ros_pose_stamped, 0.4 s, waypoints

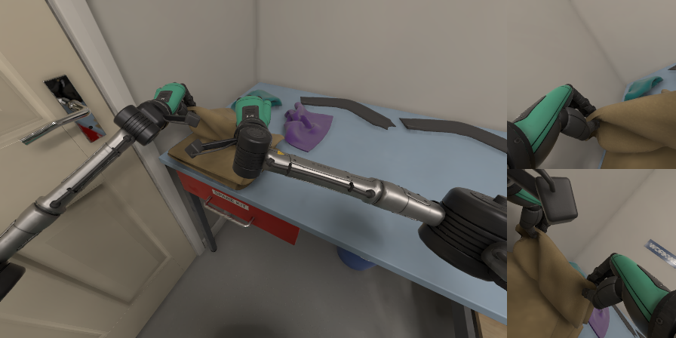R 619 62 942, 67 0 -74, 74 12 67, 3, tips 18 32 124, 21 51 126, 4 48 126, -12 47 122, -28 87 110. L 699 243 938, 68 -6 -73, -74 -3 -68, 3, tips 14 -32 124, 21 -50 125, 4 -49 127, -12 -46 121, -27 -56 108. Base. Head 5 33. Camera 182 8 1218, 70 7 -71, 8 -100 -2
right_pose: {position: {x: 0.6187, y: 0.0616, z: 0.9422}, orientation: {x: 0.621, y: 0.697, z: 0.238, w: 0.270}}
right_gripper: {position: 0.0027}
right_thumb: {thumb_x: 0.0179, thumb_y: 0.0321, thumb_z: 0.1237}
right_index: {index_x: 0.0213, index_y: 0.0512, index_z: 0.1259}
right_middle: {middle_x: 0.0035, middle_y: 0.0484, middle_z: 0.1263}
right_ring: {ring_x: -0.0122, ring_y: 0.0470, ring_z: 0.1216}
right_little: {little_x: -0.0277, little_y: 0.0869, little_z: 0.1099}
left_pose: {position: {x: 0.6989, y: 0.2426, z: 0.9378}, orientation: {x: -0.659, y: 0.658, z: -0.280, w: 0.233}}
left_gripper: {position: 0.0027}
left_thumb: {thumb_x: 0.0144, thumb_y: -0.0316, thumb_z: 0.1237}
left_index: {index_x: 0.0212, index_y: -0.0496, index_z: 0.1254}
left_middle: {middle_x: 0.0036, middle_y: -0.0489, middle_z: 0.1266}
left_ring: {ring_x: -0.0118, ring_y: -0.0456, ring_z: 0.1208}
left_little: {little_x: -0.0273, little_y: -0.0555, little_z: 0.1082}
base: {forward: 0.0000, left: 0.0000, turn_left: 0.000}
head: {pan: 0.087, tilt: 0.576}

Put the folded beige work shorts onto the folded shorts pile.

right_pose: {position: {x: 0.5762, y: 0.0819, z: 0.8953}, orientation: {x: 0.606, y: 0.685, z: 0.261, w: 0.310}}
right_gripper: {position: 0.0000}
right_thumb: {thumb_x: 0.0213, thumb_y: 0.0729, thumb_z: 0.1017}
right_index: {index_x: 0.0179, index_y: 0.0236, index_z: 0.1110}
right_middle: {middle_x: 0.0054, middle_y: 0.0351, middle_z: 0.1181}
right_ring: {ring_x: -0.0123, ring_y: 0.0472, ring_z: 0.1217}
right_little: {little_x: -0.0270, little_y: 0.0879, little_z: 0.1093}
left_pose: {position: {x: 0.6567, y: 0.2636, z: 0.8907}, orientation: {x: -0.647, y: 0.643, z: -0.314, w: 0.262}}
left_gripper: {position: 0.0000}
left_thumb: {thumb_x: 0.0212, thumb_y: -0.0742, thumb_z: 0.1010}
left_index: {index_x: 0.0180, index_y: -0.0240, index_z: 0.1114}
left_middle: {middle_x: 0.0055, middle_y: -0.0343, middle_z: 0.1179}
left_ring: {ring_x: -0.0112, ring_y: -0.0425, ring_z: 0.1192}
left_little: {little_x: -0.0272, little_y: -0.0556, little_z: 0.1081}
base: {forward: 0.0000, left: -0.0001, turn_left: 0.000}
head: {pan: 0.084, tilt: 0.577}
